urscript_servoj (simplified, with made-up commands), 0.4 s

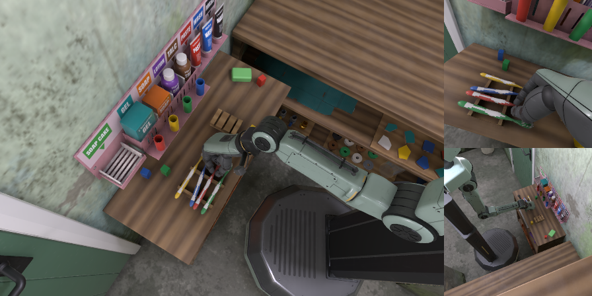R joints 28 -6 94 14 -61 5, 492 -123 769, 0 34 -94, 85 -49 -18, 0, tips 20 46 148, 22 68 150, 8 52 88, -13 48 79. Torso joints 745. Camera 504 155 1654, -3 -37 -93, -99 -11 7
servoj([0.4841, -0.0995, 1.6351, 0.2524, -1.0572, 0.0929])
rq_move(255)
set_thumb([0.020, 0.046, 0.148])
set_index([0.022, 0.068, 0.150])
set_middle([0.008, 0.052, 0.088])
set_ring([-0.013, 0.048, 0.079])
set_torso([0.745])

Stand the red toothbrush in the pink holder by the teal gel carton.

servoj([0.4841, -0.1000, 1.6410, 0.2516, -1.0626, 0.0944])
set_thumb([0.020, 0.055, 0.146])
set_index([0.024, 0.060, 0.147])
set_middle([0.008, 0.052, 0.081])
set_ring([-0.013, 0.049, 0.073])
